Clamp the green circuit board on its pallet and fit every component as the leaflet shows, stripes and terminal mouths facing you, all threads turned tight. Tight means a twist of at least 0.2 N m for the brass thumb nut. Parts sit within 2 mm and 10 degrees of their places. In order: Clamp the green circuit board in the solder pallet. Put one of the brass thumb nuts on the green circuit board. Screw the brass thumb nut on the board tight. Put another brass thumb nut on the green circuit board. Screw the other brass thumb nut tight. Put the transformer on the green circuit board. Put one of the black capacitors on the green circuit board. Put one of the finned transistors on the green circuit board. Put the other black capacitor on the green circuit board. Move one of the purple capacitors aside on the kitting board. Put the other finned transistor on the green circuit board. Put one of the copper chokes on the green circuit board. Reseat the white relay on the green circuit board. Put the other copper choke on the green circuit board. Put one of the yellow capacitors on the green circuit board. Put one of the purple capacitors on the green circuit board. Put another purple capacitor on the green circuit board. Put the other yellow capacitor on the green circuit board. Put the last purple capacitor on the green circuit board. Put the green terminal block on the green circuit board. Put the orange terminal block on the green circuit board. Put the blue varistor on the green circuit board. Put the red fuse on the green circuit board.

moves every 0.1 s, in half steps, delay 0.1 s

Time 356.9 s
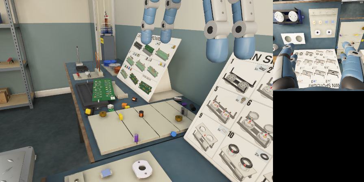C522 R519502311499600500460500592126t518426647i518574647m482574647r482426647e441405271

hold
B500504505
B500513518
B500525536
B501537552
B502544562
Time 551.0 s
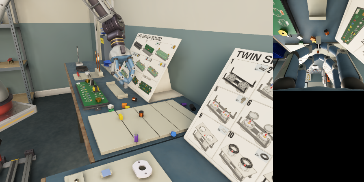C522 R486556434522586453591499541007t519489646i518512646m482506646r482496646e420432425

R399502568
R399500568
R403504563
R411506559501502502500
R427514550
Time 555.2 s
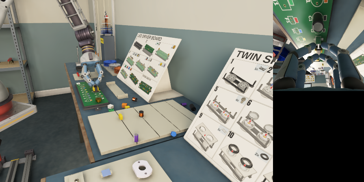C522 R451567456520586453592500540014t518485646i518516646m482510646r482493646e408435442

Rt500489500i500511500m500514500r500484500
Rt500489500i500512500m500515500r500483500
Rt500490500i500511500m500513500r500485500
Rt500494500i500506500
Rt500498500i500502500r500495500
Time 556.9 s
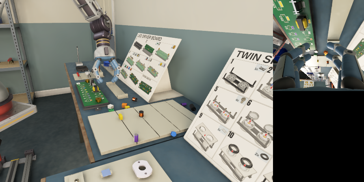C522 R475559439509592463591508540046t518469646i518531646m482530646r482469646e420431423

R601502425514474513500
R601500425513470511500
R601502425513466509500
R601502425514462504500
R602500427513458501500
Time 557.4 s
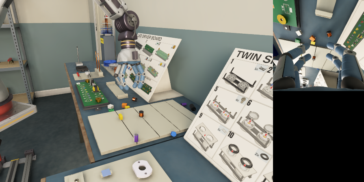C522 R500559422505597475579511561046t518469646i518531646m482530646r482469646e431435412

R602500427510454497500
R601500430509454493500
R602498434506454490500
R606498441503454489500
R608500469500452485500
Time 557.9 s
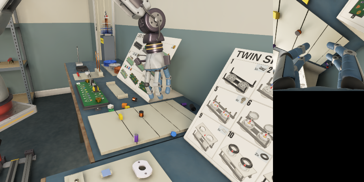C522 R527559404515598489549502587046t518469646i518531646m482530646r482469646e442442400

R609498511498450484500
R602498544497452482500
R591502557498458484500
R575512551498468486500
R555530539498482492500
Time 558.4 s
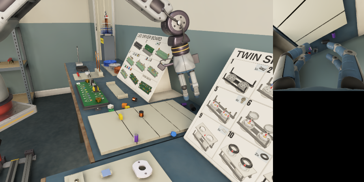C522 R557560408531595499506499600046t518469646i518531646m482530646r482469646e456456400

R532542524499492496500
R514544513
R505530503
R500516500
hold
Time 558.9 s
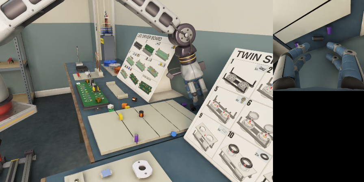C522 R564569413534594500500500600046t518469646i518531646m482530646r482469646e460463402

hold
hold
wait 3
R501510498499502498500
R501522498499504498500
R501526498
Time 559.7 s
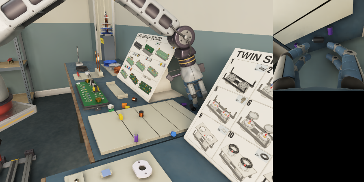C522 R564571412535594499502500600046t518469646i518531646m482530646r482469646e461464402

R499524498
R499520498
R500514500
R500508500
hold
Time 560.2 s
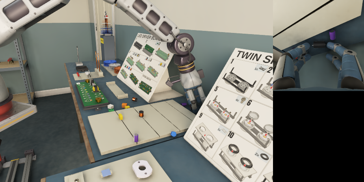C522 R564576412535594499502500600046t518469646i518531646m482530646r482469646e462466402

R500502500
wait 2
Rt500503500i500497500m500497500r500503500
Rt500506500i500493500m500494500r500507500
Rt500509500i500490500m500491500r500510500
Rt500501500i500499500m500499500r500501500
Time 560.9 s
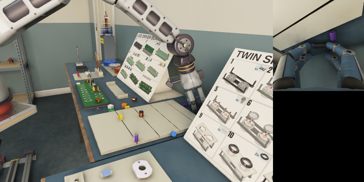C522 R564576412535594499502500600037t518473646i518526646m482527646r482474646e462467402

Rt500504499i500493498m500493498r500507498
Rt500510497i500486495m500487496r500513495
Rt500516495i500478492m500479493r500521492
Ri500480493r500516494
R498492501t500514496i500480494m500489497r500510497
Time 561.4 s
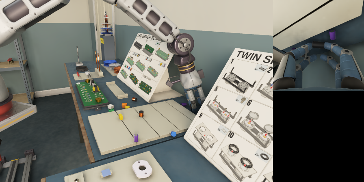C522 R564575412535594499502500600026t518479645i518521645m482507641r482494640e462466402

R496472499i500480494m500495499
R475460499500502500500
R443464496500506500500t500514495i500480493
R420478496500508500500
R411492494500508500500
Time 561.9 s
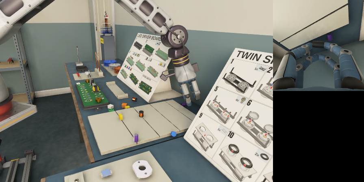C522 R553568411535594498505500600026t518479646i518521646m482506642r482494641e454455401

R417502494500508500500t500513495i500481493m500497498r500503499
R430506495500506500500
R445510497501504502500i500482494m500497499
R458512499
R475510499500502500500t500514495i500481493m500496498
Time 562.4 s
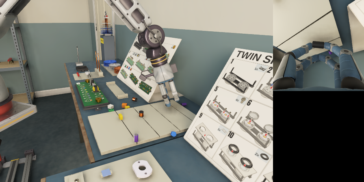C522 R536570410535594497510500599026t518479646i518521646m482507642r482494641e446446401

R489506499r500504499
hold
hold
Rt500513496i500482494m500497499r500503499
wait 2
Rt500512496i500483494m500498499r500501499
Rt500510496i500485495m500499500r500499500
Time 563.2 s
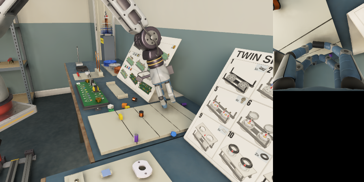C522 R535570410535594496511500599026t518479646i518521646m482507642r482493642e446445401

Ri500486495m500501500
Rt500509497i500487496r500499501
R500502500t500510497i500486496
R498506501t500512496i500483494m500497499r500503499
R498510501m500496499r500504498
R500512500t500514496i499481494m500495499r500505498
R500510500m500496499r500504499
